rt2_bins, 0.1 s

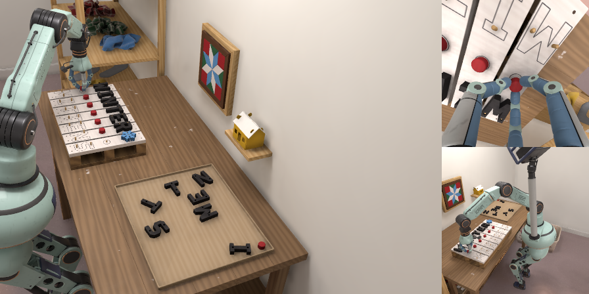R 292 539 101, 0 0 -100, 2 100 0, 18, tips 0 -17 146, 16 7 146, -15 8 146. Base. Camera -41 -1250 1077, 42 70 -58, 88 -46 9

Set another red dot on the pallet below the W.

0 128 128 127 128 128 128 249 128 128 128 128 128 128 128 128 128 128 128 128
